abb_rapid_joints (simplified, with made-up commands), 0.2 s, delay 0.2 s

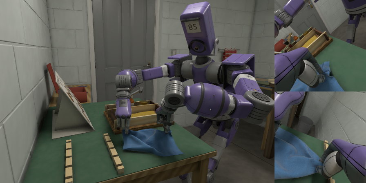R joints 113 23 -77 72 82 -58 -6, 641 1 60, 0 1 -100, 60 80 1, 0, tips 15 41 123, 17 54 124, 7 45 63, -10 43 56. L joints 103 37 -65 86 109 -90 -71, 500 97 58, 0 -1 -100, 46 89 -1, 0, tips 16 -40 122, 17 -54 124, 7 -45 63, -10 -43 56. Torso joints 336. Base. Camera 1016 556 395, -60 -77 -23, -79 61 1
T_ROB_R: MoveAbsJ [112.5,22.9,-77.4,72.5,82.4,-58.1,-6.1], v10, fine, tool0;
T_ROB_R: g_MoveTo 0.0;
T_ROB_R: Set_thumb [15.0,40.9,122.8];
T_ROB_R: Set_index [16.5,53.7,124.0];
T_ROB_R: Set_middle [6.7,44.9,62.5];
T_ROB_R: Set_ring [-9.9,42.9,55.9];
T_ROB_L: MoveAbsJ [103.2,37.0,-64.8,85.6,109.0,-89.5,-70.6], v10, fine, tool0;
T_ROB_L: g_MoveTo 0.0;
T_ROB_L: Set_thumb [16.1,-39.5,122.4];
T_ROB_L: Set_index [16.8,-54.3,123.5];
T_ROB_L: Set_middle [6.8,-45.4,63.1];
T_ROB_L: Set_ring [-9.9,-43.5,55.7];
Set_torso [335.9];
Set_base [0.0,0.0,0.0];

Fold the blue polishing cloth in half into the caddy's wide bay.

T_ROB_R: MoveAbsJ [117.6,18.6,-73.5,65.0,90.6,-65.9,-18.8], v200, fine, tool0;
T_ROB_R: Set_thumb [18.0,63.0,112.4];
T_ROB_R: Set_index [20.7,32.1,112.5];
T_ROB_R: Set_middle [6.7,44.9,63.4];
T_ROB_R: Set_ring [-9.8,42.1,56.4];
T_ROB_L: MoveAbsJ [108.2,40.0,-63.4,93.8,112.2,-88.6,-57.1], v200, fine, tool0;
T_ROB_L: Set_thumb [18.0,-61.6,112.3];
T_ROB_L: Set_index [20.5,-33.3,113.3];
T_ROB_L: Set_middle [6.7,-45.5,63.1];
Set_torso [337.2];
